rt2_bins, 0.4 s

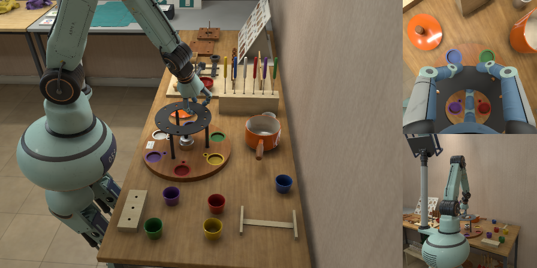R 384 157 165, 19 33 -92, 53 -83 -19, 38, tips 0 -24 144, 20 11 144, -29 17 147. Base. Camera 518 -928 882, -9 78 -62, 100 9 -3

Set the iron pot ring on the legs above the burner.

0 128 129 124 126 130 138 214 128 128 128 127 127 128 128 129 128 128 128 128
